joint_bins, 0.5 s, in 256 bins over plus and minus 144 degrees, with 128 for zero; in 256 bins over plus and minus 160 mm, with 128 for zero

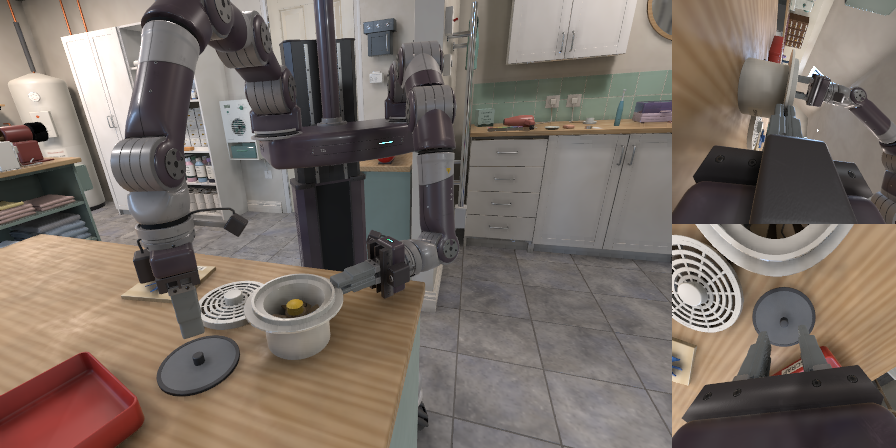R joints 29 54 14 77 0 35 55, 481 -418 84, 1 0 -100, 99 11 1, 40. L joints -22 79 32 52 -59 -80 104, 471 -184 72, 17 -98 -2, 1 -2 100, 4. Torso joints 766. Base. Camera 940 -335 374, -89 29 -36, 33 94 -7

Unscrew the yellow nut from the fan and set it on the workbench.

123 123 130 133 128 126 166 108 128 128 128 128 128 128 128 1 128 128 128 128
